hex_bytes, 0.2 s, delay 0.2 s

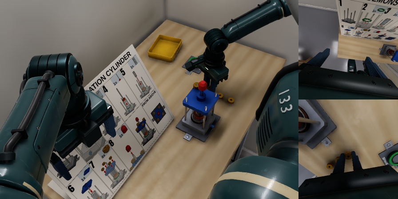R 172 761 698, 1 100 0, -51 0 86, 21. L -150 479 282, 0 100 0, 64 0 77, 110. Base. Camera 794, -5 76 65, 100 6 0

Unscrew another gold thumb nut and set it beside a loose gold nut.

7FF7FE80E7FF7FF84AFFF800800800800800800000800800800
